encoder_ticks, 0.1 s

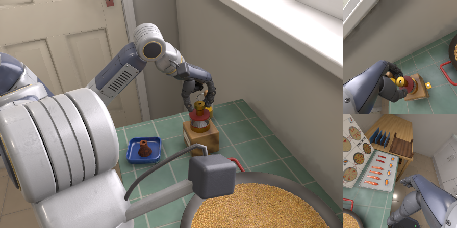R joints -54 83 66 108 -97 -87 44, 458 -257 279, 25 18 -95, -2 -98 -19, 96, tips 15 -12 123, 21 106 124, 4 106 125, -13 107 122, -28 104 102. L joints 32 34 -21 99 2 -95 17, 534 348 153, 0 -1 -100, -89 -45 0, 35, tips 15 -22 125, 24 -72 126, 7 -72 125, -10 -40 66, -21 -39 60. Torso joints 571. Base. Camera 481 -351 633, -3 81 -58, 100 -3 -8
1428,2989,2794,3272,940,1056,2551,96,15,-12,123,21,106,124,4,106,125,-13,107,122,-28,104,102,2411,2436,1814,3170,2073,971,2241,35,15,-22,125,24,-72,126,7,-72,125,-10,-40,66,-21,-39,60,571,0,0,2048

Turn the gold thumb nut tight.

1429,2989,2794,3271,941,1056,2551,96,15,-12,123,21,106,124,4,106,125,-13,107,122,-28,104,102,2313,2470,1810,3116,1872,873,2535,35,15,-22,124,24,-72,126,7,-72,125,-10,-40,66,-21,-39,60,571,0,0,2048
